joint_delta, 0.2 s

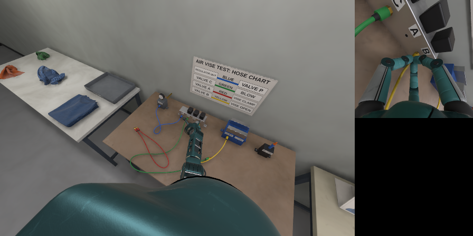R joints -18 22 54 33 -40 46, 634 177 55, 82 -5 -57, 23 -88 41, 3, tips 0 -10 152, 5 3 150, -11 7 152. Torso joints 838. Base. Camera 83 37 865, 52 30 -79, 51 -86 0

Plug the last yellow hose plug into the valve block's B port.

R508540424535535450497t500503499i498499499m506496497
